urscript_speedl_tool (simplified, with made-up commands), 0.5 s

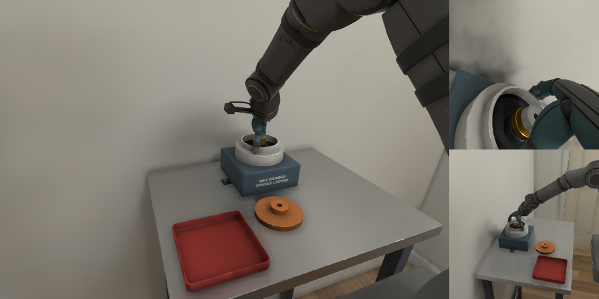R 97 266 645, 1 100 5, 22 -6 97, 81, tips 14 -20 98, 18 94 101, 3 94 102. Base. Camera 374, 1 41 91, 100 -2 0

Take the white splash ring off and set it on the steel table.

speedl(in_tool([0.000, 0.000, -0.005, 0.00, 0.00, 0.00]), a=5)
rq_move(0)
set_thumb([-0.002, 0.008, 0.004])
set_index([0.000, -0.013, 0.006])
set_middle([0.002, -0.013, 0.005])
set_base([0.000, 0.000, 0.000])
